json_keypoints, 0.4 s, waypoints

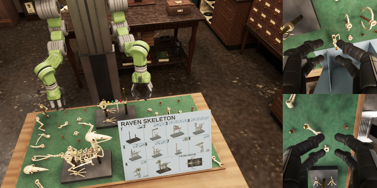R 484 -197 133, 0 0 -100, -100 1 0, 19, tips 18 -17 147, 18 17 147, -18 17 147, -18 -18 146. L 575 267 220, 21 -2 -98, 27 96 4, 24, tips 18 20 147, 18 -20 147, -18 -20 146, -18 20 147. Base. Camera 1360 178 979, -72 8 -69, 14 99 -4
{"right": {"points": [484.1, -196.1, 253.1, 503.1, -196.8, 133.0, 464.5, -196.3, 133.1], "thumb": [18.5, -17.4, 147.0], "index": [18.4, 17.3, 146.7], "middle": [-18.4, 17.1, 146.6], "ring": [-18.4, -17.5, 146.5]}, "left": {"points": [550.4, 268.8, 336.9, 581.2, 287.9, 220.4, 569.1, 245.4, 218.6], "thumb": [18.5, 19.7, 146.7], "index": [18.4, -20.5, 146.5], "middle": [-18.4, -19.9, 146.5], "ring": [-18.4, 20.1, 146.5]}, "base": [0.0, 0.0, 0.000]}

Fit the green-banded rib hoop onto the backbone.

{"right": {"points": [484.1, -195.8, 253.1, 503.0, -196.6, 133.0, 464.7, -196.1, 133.1], "thumb": [18.5, -16.9, 146.3], "index": [18.4, 17.2, 146.7], "middle": [-18.4, 17.3, 146.7], "ring": [-18.4, -17.0, 146.7]}, "left": {"points": [566.8, 327.4, 273.3, 604.7, 320.7, 157.4, 573.5, 288.5, 157.7], "index": [18.4, -21.0, 147.1], "middle": [-18.4, -20.2, 146.2], "ring": [-18.4, 19.7, 147.0]}}
